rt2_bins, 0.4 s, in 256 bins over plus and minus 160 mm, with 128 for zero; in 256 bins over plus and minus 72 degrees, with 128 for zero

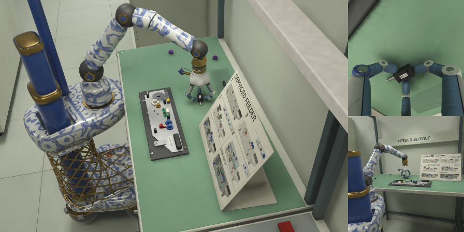R 408 -367 8, -1 0 -100, 100 -4 -1, 39, tips 0 -28 133, 24 14 133, -24 14 133. Base. Camera -354 -1441 1093, 37 64 -67, 83 -55 -7

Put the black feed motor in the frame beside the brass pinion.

0 128 128 125 128 128 128 185 128 130 128 127 128 128 129 127 128 128 128 128
